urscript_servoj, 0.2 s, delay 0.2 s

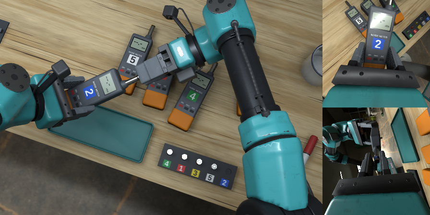R joints -13 65 43 52 95 -19, 713 68 176, -45 85 -27, 20 -20 -96, 19. L joints 0 31 96 36 37 -92, 657 198 147, 34 -64 -69, -88 -47 -1, 55. Camera 491 11 920, 21 2 -98, 11 -99 0
servoj([-0.2304, 1.1313, 0.7512, 0.9146, 1.6655, -0.3384]) # right
rq_move(203) # right
servoj([0.0013, 0.5412, 1.6697, 0.6336, 0.6537, -1.6139]) # left
rq_move(107) # left

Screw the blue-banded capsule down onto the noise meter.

servoj([-0.2313, 1.1275, 0.7566, 0.9107, 1.6587, -1.1997]) # right
servoj([0.0017, 0.5403, 1.6698, 0.6361, 0.6546, -1.6159]) # left
rq_move(133) # left
